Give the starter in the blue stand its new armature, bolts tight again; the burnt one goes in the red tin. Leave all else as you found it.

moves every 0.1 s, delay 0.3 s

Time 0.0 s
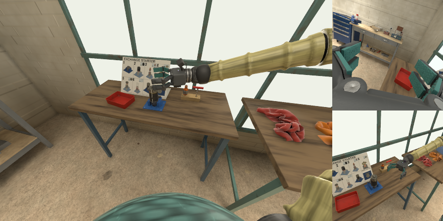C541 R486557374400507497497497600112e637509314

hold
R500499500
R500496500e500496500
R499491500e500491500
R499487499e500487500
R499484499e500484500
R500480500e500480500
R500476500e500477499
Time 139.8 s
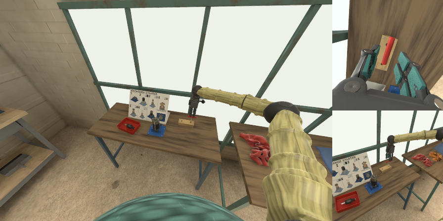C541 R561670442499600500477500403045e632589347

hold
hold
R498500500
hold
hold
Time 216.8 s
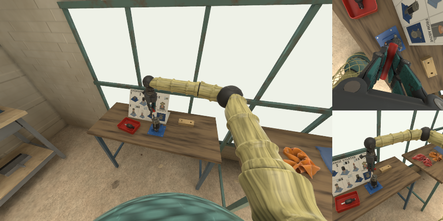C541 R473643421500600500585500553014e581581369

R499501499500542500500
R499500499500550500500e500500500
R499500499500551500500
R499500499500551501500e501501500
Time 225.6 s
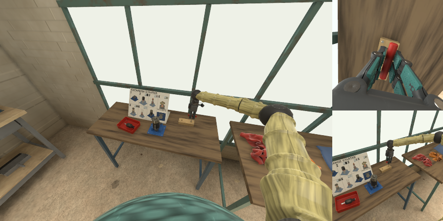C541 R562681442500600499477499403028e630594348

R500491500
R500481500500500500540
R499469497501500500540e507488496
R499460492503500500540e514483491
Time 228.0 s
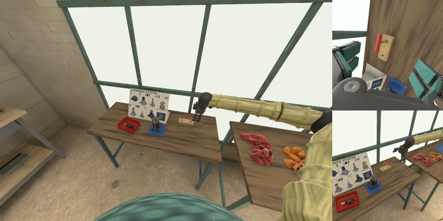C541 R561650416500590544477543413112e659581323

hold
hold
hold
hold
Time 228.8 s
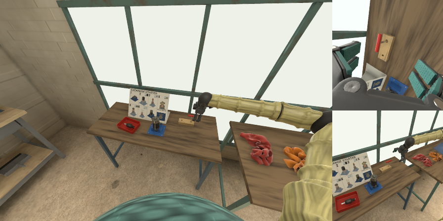C541 R561650416500590544477543413112e659582323

hold
hold
hold
hold
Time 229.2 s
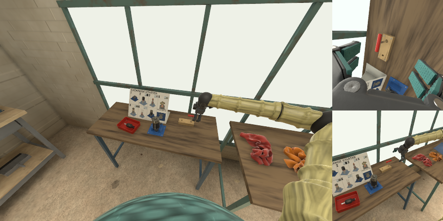C541 R561650416500590544477543413112e659582323

done
